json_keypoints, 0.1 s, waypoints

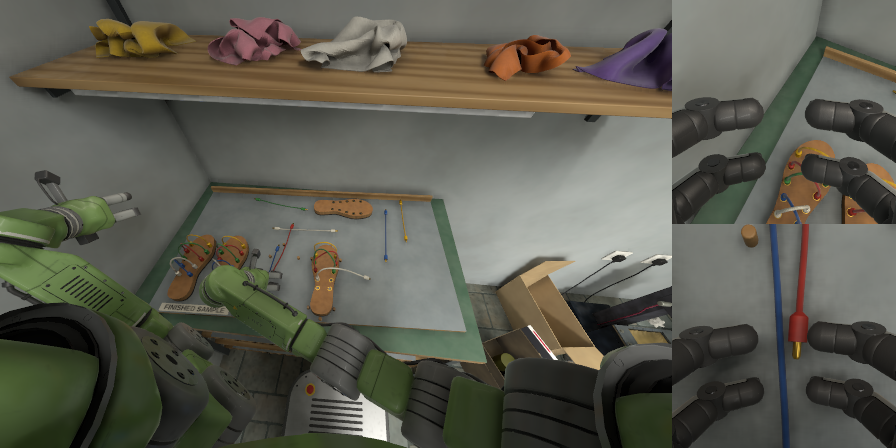R 421 260 22, 50 -7 -86, -13 -99 1, 26, tips 18 -21 130, 18 21 131, -18 21 131, -18 -21 131. L 435 557 331, 74 35 -57, 43 -90 0, 22, tips 19 18 130, 18 -19 130, -18 -19 131, -18 19 131. Base. Camera 108 8 726, 62 4 -78, 6 -100 0
{"right": {"points": [361.1, 267.9, 125.7, 423.8, 282.3, 21.9, 417.9, 236.9, 22.1], "thumb": [18.1, -21.1, 130.5], "index": [18.4, 20.7, 130.8], "middle": [-18.4, 20.8, 130.8], "ring": [-18.4, -20.6, 130.9]}, "left": {"points": [345.8, 515.4, 399.6, 443.8, 538.5, 331.1, 426.0, 576.0, 331.0], "thumb": [18.6, 18.5, 130.4], "index": [18.4, -19.1, 130.2], "middle": [-18.4, -18.5, 130.7], "ring": [-18.4, 18.7, 130.6]}, "base": [0.0, 0.0, 0.000]}

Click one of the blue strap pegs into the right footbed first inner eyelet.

{"right": {"points": [361.7, 266.9, 123.4, 423.5, 282.3, 19.1, 418.1, 236.8, 19.3], "thumb": [18.1, -21.2, 130.4], "index": [18.4, 20.8, 130.7], "middle": [-18.4, 20.6, 130.7], "ring": [-18.4, -20.5, 130.8]}, "left": {"points": [345.3, 515.6, 399.3, 443.7, 538.5, 331.2, 425.6, 576.8, 331.1], "thumb": [18.7, 19.0, 130.4], "index": [18.4, -19.9, 130.0], "middle": [-18.4, -18.8, 130.6], "ring": [-18.4, 18.7, 130.7]}, "base": [0.0, -0.4, 0.000]}
